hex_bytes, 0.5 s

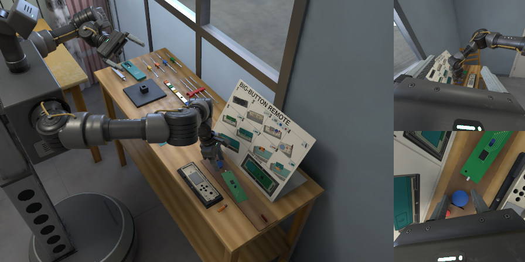R 90 1106 911, 34 93 -13, -35 0 -94, 53. L -237 689 1063, 80 7 -60, -57 40 -72, 110. Base. Camera 1133, 0 71 70, 100 0 0

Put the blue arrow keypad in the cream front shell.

7FF801809800800800AC0800800800800800800000800800800
